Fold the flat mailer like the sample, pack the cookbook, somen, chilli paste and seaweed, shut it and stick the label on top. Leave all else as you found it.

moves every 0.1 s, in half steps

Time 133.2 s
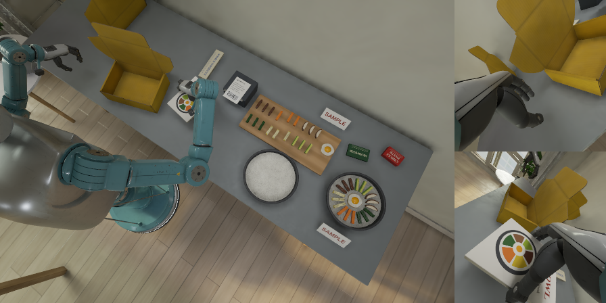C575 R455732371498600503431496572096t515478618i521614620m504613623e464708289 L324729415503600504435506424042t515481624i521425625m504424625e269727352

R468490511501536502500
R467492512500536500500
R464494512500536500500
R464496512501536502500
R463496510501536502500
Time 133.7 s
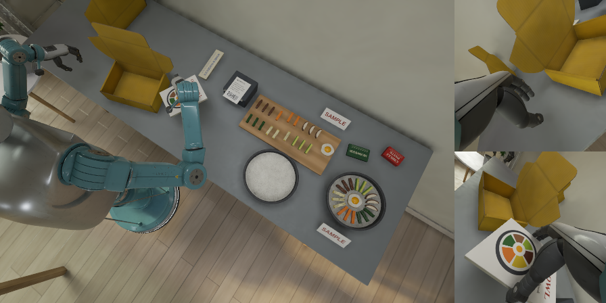C575 R446730374499600504459496591096t515478618i521614620m504613623e460712287 L323729415503600504435506424042t515481624i521425625m504424625e269726352

R461496511501536502500
R462496513501536502500
R464496512500534500500
R470494510500528500500
R477496509503522500500
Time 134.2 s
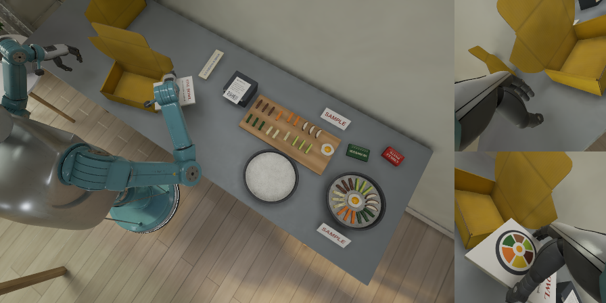C575 R437730377500600505488495599096t515478618i521614620m504613623e455718290 L323729415503600504435506424042t515481624i521425625m504424625e269726352

R488498504
R496498501500504500500
hold
R500500500
hold
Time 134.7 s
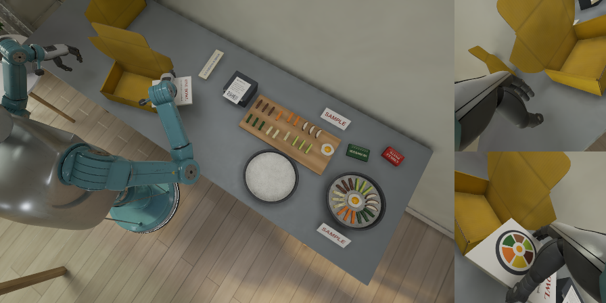C575 R435729378500600506494494600096t515478618i521614620m504613623e453719291 L323729415503600504435506424042t515481624i521425625m504424625e269726352

R486500505500502500500
R463500517500508500500
R439500528498514501500
R421500534497516500500e445524563
R413500537499518498500
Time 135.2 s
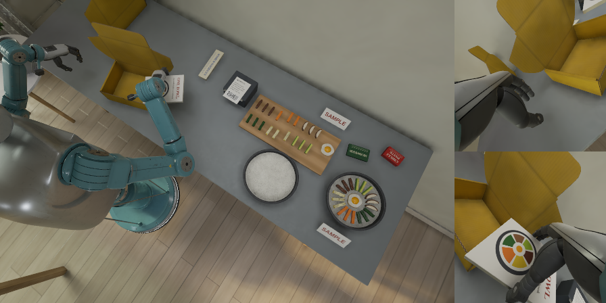C575 R424730383500600504502496600096t515478618i521614620m504613623e446722300 L323729415503600504435505424042t515481624i521425625m504424625e269726352

R410502539500520500500
R411502541500520500500
R411500538500518500500t500512504i499491503m500490502
R411500538500518500500e453486565
R411500538500518500500e474470569
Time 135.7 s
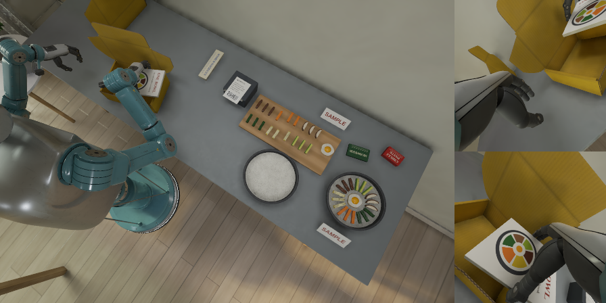C575 R400731393501600504520496598096t515478618i521614620m504613623e429724317 L323729415503600504435505424042t515481624i521425625m504424625e269726352

R416508538500518500500e480466564
R423524534498516501500e466478548
R445538523500512503500
R473550510
R494554502
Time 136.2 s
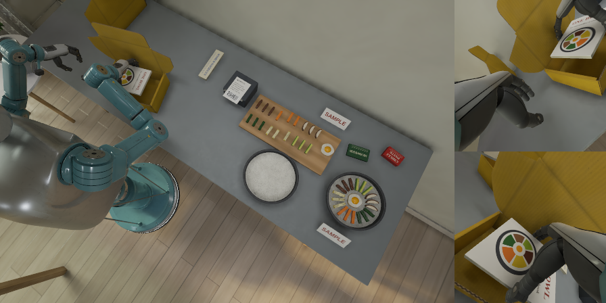C575 R384738400501600503532497595096t516478618i521613620m504613623e422720326 L323729415503600504435506424042t515481624i521425625m504424625e269726352

R502550499
R502548499
R500550500t498512504i500492503m501490502
R500554500
R500556500
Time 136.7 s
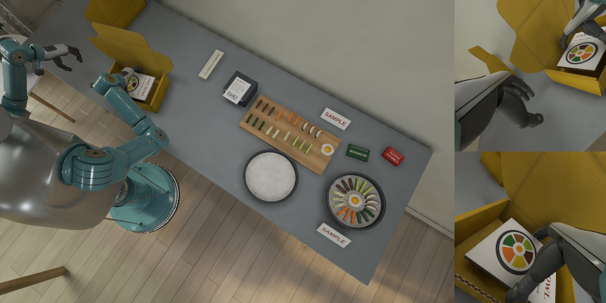C575 R384752400501600503532497595096t515478618i521614620m504613623e422724321 L323729415503600504435506424042t515481624i521425625m504424625e269726352

R500552497
R500544500e503506490
R500534500
R500522500
R500512500
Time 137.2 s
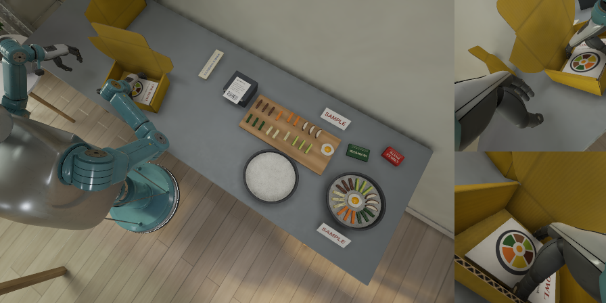C575 R384763400501600503531497595096t515478618i521614620m505613623e421726318 L323729415503600504435506424042t515481624i521425625m504424625e269726352

R500504500
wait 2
Rt497509503i499494502m500492502
Rt500503501i500498501m500497501
Rt500499500i500501500m500501500
Rt501498499i500501499m500501499
Rt502497499i500501499m500501499
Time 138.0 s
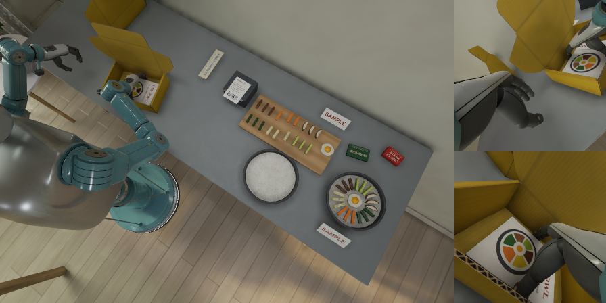C575 R384763400501600503531497595096t515477617i521616619m505615622e421726318 L323729415503600504435506424042t515481624i521425625m504424625e269726352

Rt503497498i500502498m500502498
R500500500t498497498i500503498m500503498
Rt496499498m500504496
Rt497501500
Rt500501500
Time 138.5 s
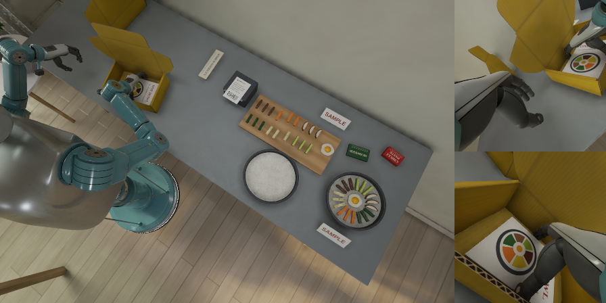C575 R384763400501600503532497595096t514475615i521618617m504619618e421726318 L323729415503600504435506424042t515481624i521425625m504424625e269726352

hold
R500492500m500501499
R500482500
R500466500
R500452500m500501500
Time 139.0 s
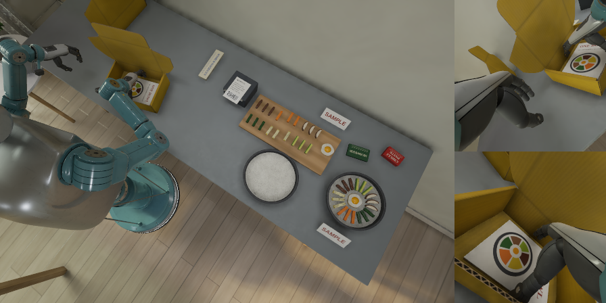C575 R384758400501600503532497595096t515475616i521619617m504620617e422725319 L323729415503600504435506424042t515481624i521425625m504424625e269726352

R500438500
R500430500
R500424503
R500422500e504476532
R512416496499498498500m500499500
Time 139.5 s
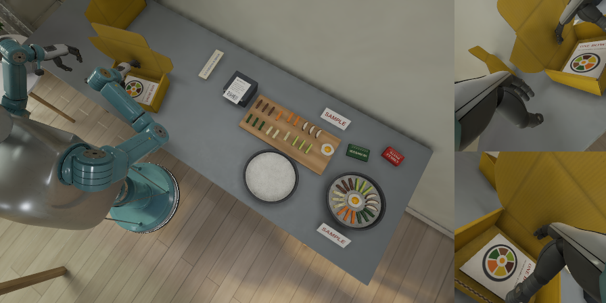C575 R384739400501600503531497595096t515475616i521619617m504620617e422721324 L323729415503600504435506424042t515481624i521425625m504424625e269726352

R529418489499494498500e536468525
R558446474500488500500e572474496
R586478461500482500500e596486459
R599496456500478500500
R601500455500478500500
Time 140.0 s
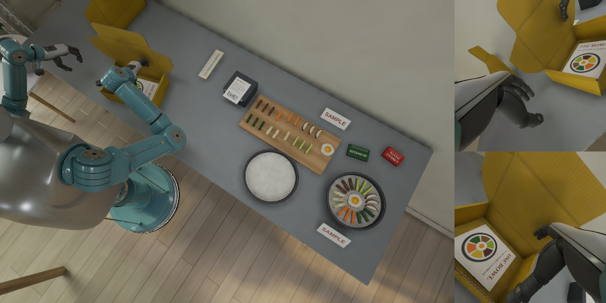C575 R403729392501600504517496598096t515475616i521619617m504619617e440716320 L324729415504600504435506424042t515481624i521425625m504424625e269726352

R599500456500478500500 L500500500
R599500456500478500500
R601500455500480500500
R598500457500480500500
R583500464500482500500
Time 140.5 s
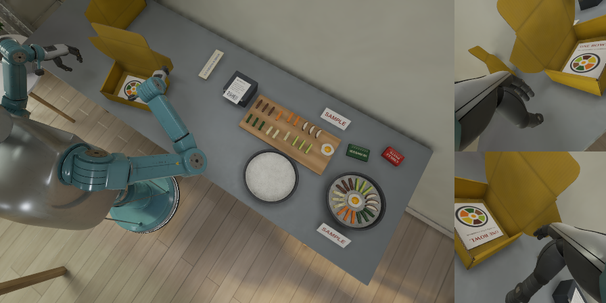C575 R429729380500600505498495600096t515475616i521619617m504619617e461709297 L324729415504600504435506424042t515481624i521425625m504424625e269726352

R561500472501486502500
R534500485
hold
hold
hold
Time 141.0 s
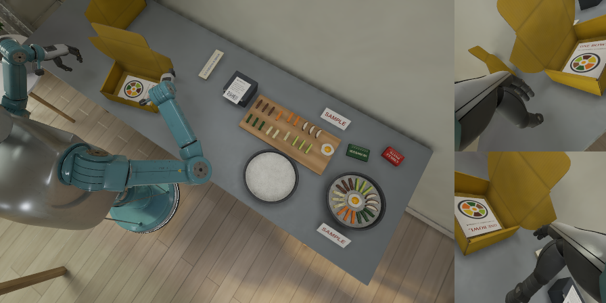C575 R435729378499600505494495600096t515475616i521619617m504619617e466705288 L324729415503600504435506424042t515481624i521425625m504424625e269726352

hold
B499497503
B495489511
B491477523
B486465535
B483456546
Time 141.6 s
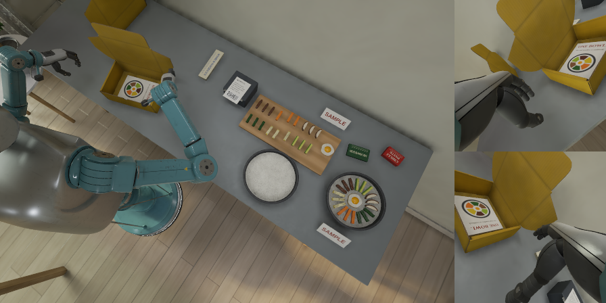C575 R436729377499600505487495599096t515475616i521619617m504619617e473705290 L323729407503600504440506420042t515481624i521425625m504424625e273726341

B481449553
B479444558
B478441560
B478441560
B480445556
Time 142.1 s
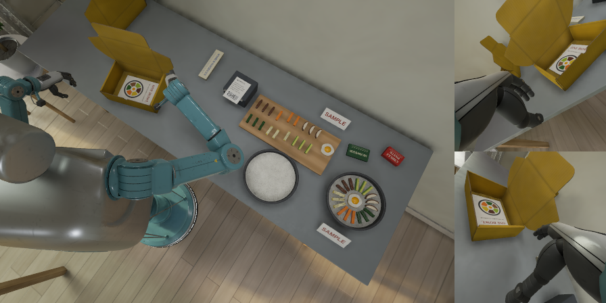C575 R441729376498600505466495594096t515475616i521619617m504619617e496705299 L323729380502600505459506409042t515481624i521425625m504424625e289726305

B482451551
B485459543
B488469533
B492480521
B497491509
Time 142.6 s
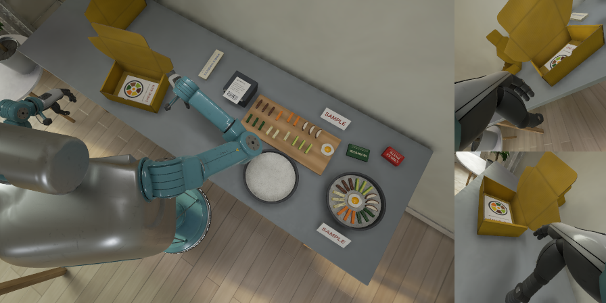C575 R444729376497600504453495588096t515475616i521619617m504619617e510705309 L327729363501600506473506404042t515481624i521425625m504424625e304726284

B506493501
B517487499
B526479499
R506504505500500500500 B527477500
B520482500
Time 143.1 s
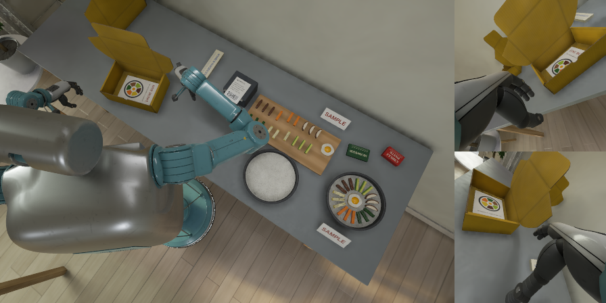C575 R451730387497600504453495588096t515475616i521619617m504619617e517705319 L334729374501600505473505404042t515481624i521425625m504424625e311726294

hold
hold
hold
hold
hold
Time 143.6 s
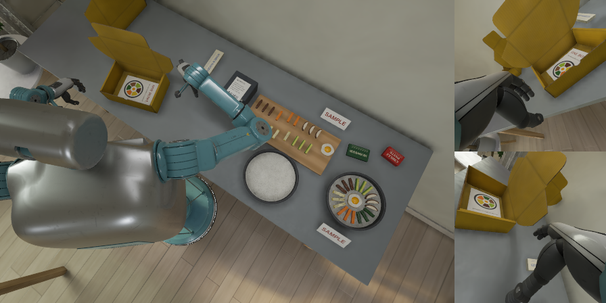C575 R452729389498600505452495588096t515475616i521619617m504619617e518705321 L336729376501600505473506404042t515481624i521425625m504424625e313726296

hold
hold
hold
Rt500502502i500497502m500498501
Rt503505504i500493505m500495504
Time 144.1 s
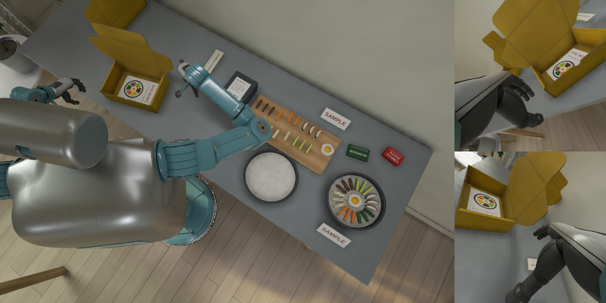C575 R452729389498600505452495588096t515475616i521618617m504619618e518705321 L336729376501600505473506404042t515481624i521425625m504424625e313726296

Rt502509506i500490506m500491506
Rt501510505i500490505m500489506
Ri500493503
Rt498505502
hold
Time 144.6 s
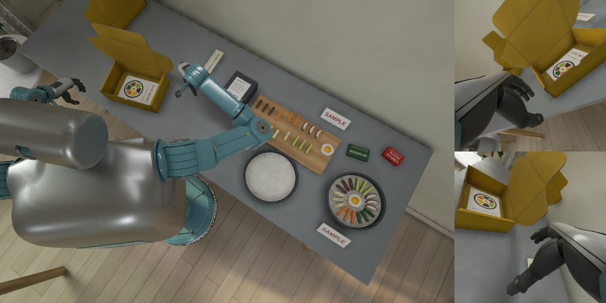C575 R452729389498600505452495588096t516486622i521606624m505607625e518705321 L336729376501600505473506404042t515481624i521425625m504424625e313726296

hold
hold
R509512523500492497500t500504501i500491501m500495500
R520522547504484495500t500509502i500486502m500489501
R529532566506478491500t500512501i500485501m500487501
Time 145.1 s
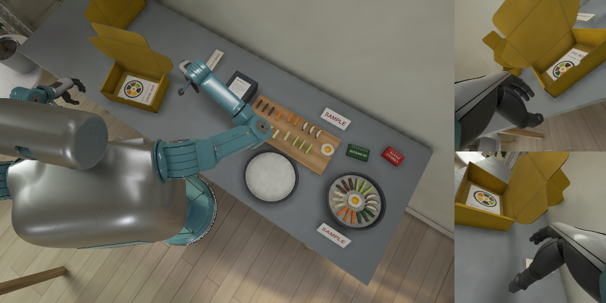C575 R454732394499600505448495585092t515492624i521597625m505601625e518704322 L336729376501600505473506404042t515481624i521425625m504424625e313726296

R532536573506474491500t500513500i500489500m500487500
R533536578506472491500t500510500i500496500m500489500
R534538579507472490500t500504500i500497500m499495500
R536538578507472490500t500501500m499500500
R536538578507474490500t500505500i500495500m499500500
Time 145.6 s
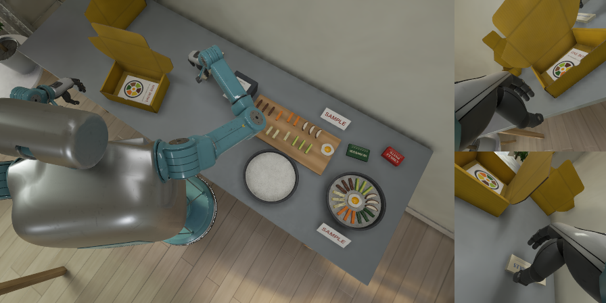C575 R463741414506599511428497569067t515505625i521586626m504588625e512703331 L336729376501600505473506404042t515481624i521425625m504424625e313726296

R536538578507474490500t500501500i500499500m500498500
R534536577507474490500t500502500i500499500
R529530563506478491500i500502500
R522522546504484492500
R512512523i500501500
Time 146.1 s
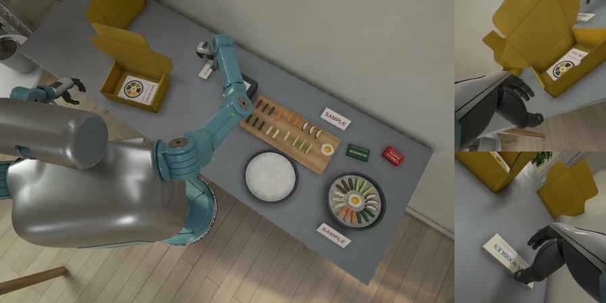C575 R471750432510598517415500553063t515508625i521586626m504586625e501700344 L336729376501600505473506404042t515481624i521425625m504424625e313726296

R506504508502496499500
R503502500
hold
hold
R500520500
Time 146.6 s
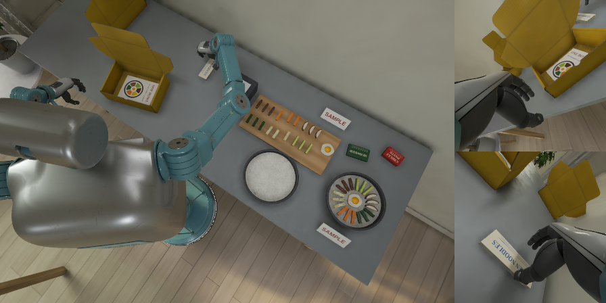C575 R471750433510598518414500551063t515508625i521586626m504586625e500699344 L336729376501600505473506404042t515481624i521425625m504424625e313726296

R503540500
R502550499
R500546500
R500536500
R500522500
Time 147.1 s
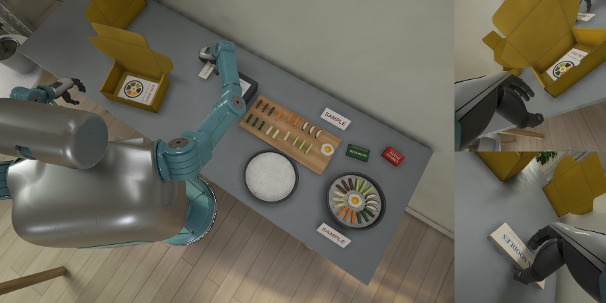C575 R472761433510598518414500551063t515508625i521586626m504586625e496702345 L336729376501600505473506404042t515481624i521425625m504424625e313726296

R500512500
R500504500500500497500
hold
hold
Rt500502500i500498500m500497500
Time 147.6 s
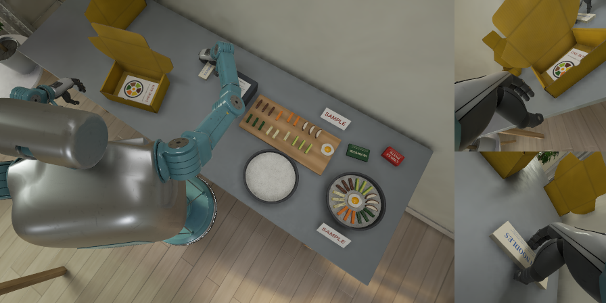C575 R472762433511598518414500551063t515508625i521586626m504586625e495702345 L336729376501600505473506404042t515481624i521425625m504424625e313726296

Rt500504500i500495500m500495500
Rt500504500m500495500
Rt500504500i500495500m500495500
Rt500504500i500495500m500495500
Rt500504500i500495500m500495500
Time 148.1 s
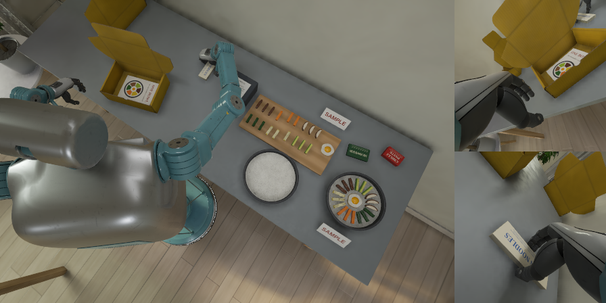C575 R472762433511598518414500551050t515513625i521579626m504578625e495702345 L336729376501600505473506404042t515481624i521425625m504424625e313726296

Rt500504500i500495500m500495500
Rt500504500i500495500m500495500
Rt500504500i500495500m500495500
Rt500499500i500494500m500501500
Rt500499500i500494500
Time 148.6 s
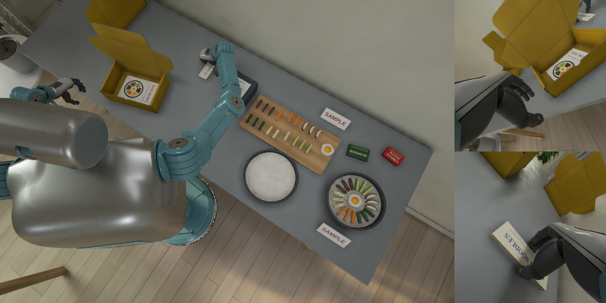C575 R472762433511598518414500551043t515515625i521573626m504574626e495702345 L336729376501600505473506404042t515481624i521425625m504424625e313726296

Rt500502499i500499499m500498499
Rt500508499i500497499m500496499
Rt501510499m500495499
Rt501508499
Ri500496499
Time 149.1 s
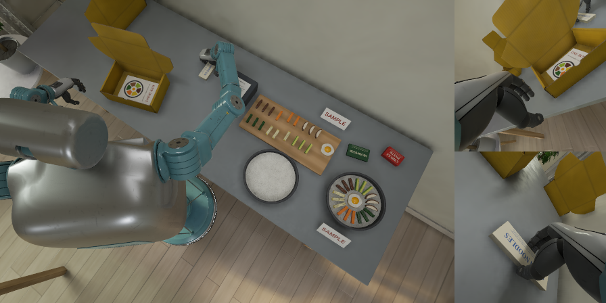C575 R472762433511598518414500551041t516517624i521573625m504573625e495702345 L336729376501600505473506404042t515481624i521425625m504424625e313726296

Rt500507499
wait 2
R500490500
R500476500
R500452500
R500430500
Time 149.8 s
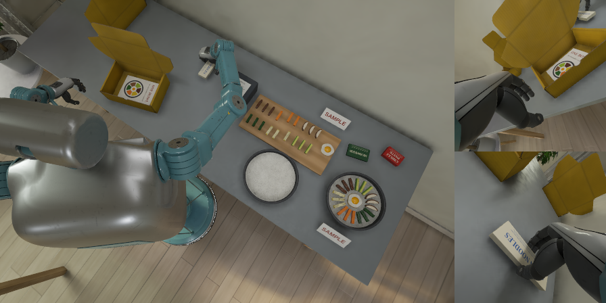C575 R472757433511598518414501551041t516517624i521573625m504573625e497701344 L336729376501600505473506404042t515481624i521425625m504424625e313726296

R499408498
R495398494500502503500
R488404474498508504500
R480422453496516505500
R469452428494524509500
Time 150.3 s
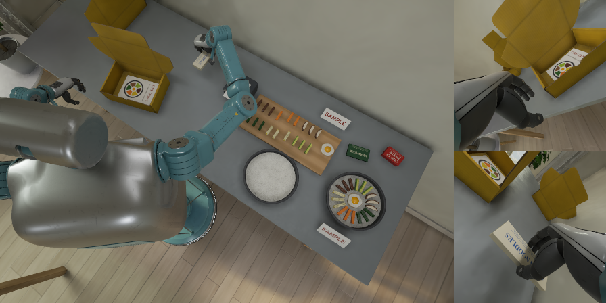C575 R469734427511598517417499556041t516517624i521573625m504573625e507697341 L336729376501600505473506404042t515481624i521425625m504424625e313726296

R461474414492532513500
R457488405492534513500
R455492402492536513500
R453494400492536516500
R455494402492534516500
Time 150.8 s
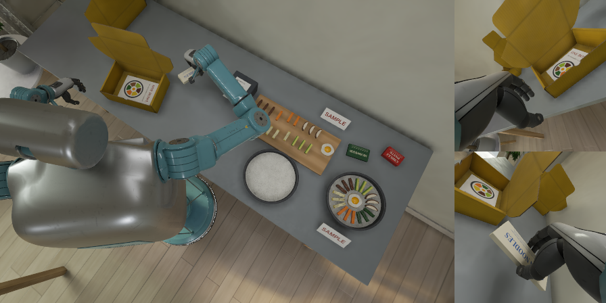C575 R459730403503600508439495579041t515517624i521573625m504573625e517701327 L336729376501600505473506404042t515481624i521425625m504424625e313726296

R461494417494528512500
R471496437494522509500e509506478
R485498466496512505500
hold
hold
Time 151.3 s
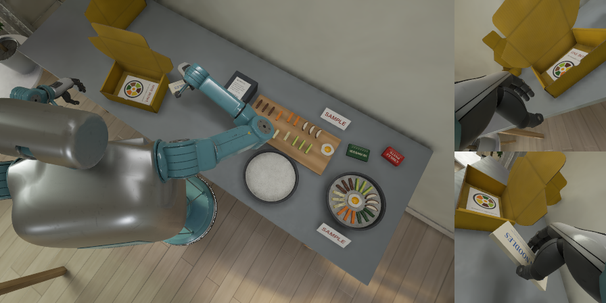C575 R453729389498600505453494588041t515517624i521573625m504573625e520703321 L336729376501600505473506404042t515481624i521425625m504424625e313726296

hold
hold
B500503497
B501512489
R497498500 B502525477
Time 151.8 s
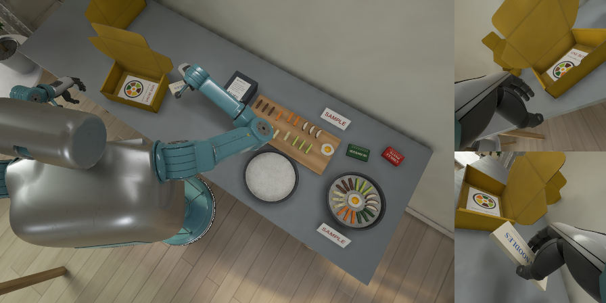C575 R452730388497600505455494589041t515517624i521573625m504573625e518703320 L335729377501600505471505404042t515481624i521425625m504424625e311726297

R494498499 B504537465
B506547455
B507555448
B508560443
B509562441
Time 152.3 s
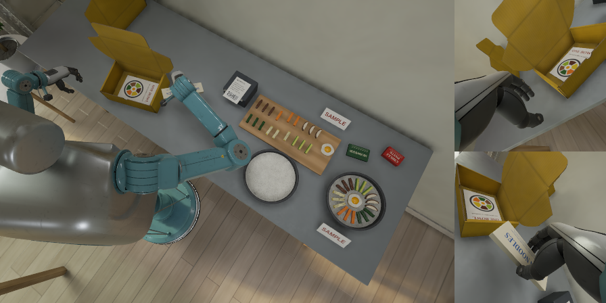C575 R445729379499600505472494596041t515517624i521573625m504573625e499703301 L328729390502600505454506412042t515481624i521425625m504424625e292726315

B509561442
Rt499507499i500496500 B508558445
B507551450
B505543458
B504532469
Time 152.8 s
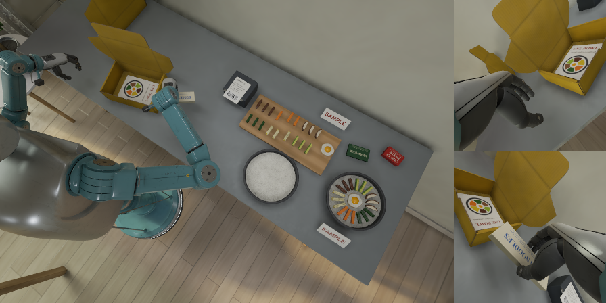C575 R437729372500600506491495599041t515517624i521573625m504573625e474703284 L324729405503600504438505422042t515481624i521425625m504424625e273726339

B502520481
B501508492
hold
hold
hold
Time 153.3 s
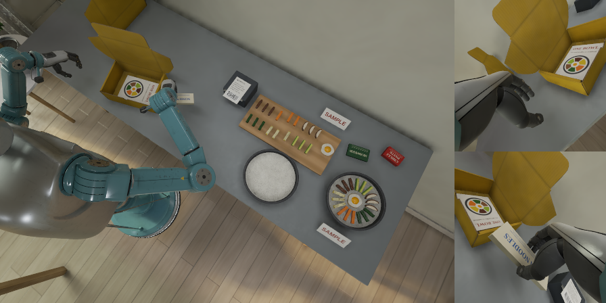C575 R436729371500600505493495600041t515517624i521573625m504573625e470703282 L324729407503600504436506423042t515481624i521425625m504424625e271726344

hold
hold
hold
R474500515498506497500
R444502532498512494500
R420502547497516492500
